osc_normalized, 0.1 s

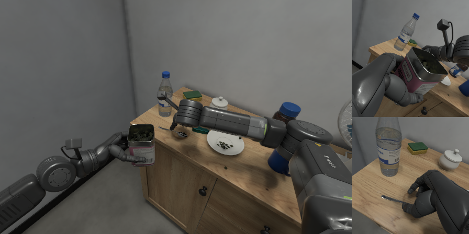R 579 -304 46, 35 21 -91, 57 -82 3, 13, tips 15 27 125, 15 67 126, 7 44 74, -10 40 66, -22 39 59. L 477 -132 90, -36 -87 -35, -91 40 -6, 67, tips 18 -7 125, 20 -89 125, 3 -88 125, -13 -88 122, -28 -85 109. Camera 140 -44 500, 67 -40 -63, -47 -88 6

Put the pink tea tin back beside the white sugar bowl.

[-0.001, -0.003, 0.055, 0.000, 0.000, 0.000, 0.73, 0.000, 0.000, 0.000, 0.000, 0.000, 0.000, 0.000, 0.000, 0.000, 0.000, 0.000, 0.000, 0.000, 0.000, 0.000, 0.000, 0.000, 0.000, 0.000, 0.000, 0.000, -0.08, 0.000, 0.000, 0.000, 0.000, 0.000, 0.000, 0.000, 0.000, 0.000, 0.000, 0.000, 0.000, 0.000, 0.000, 0.000]
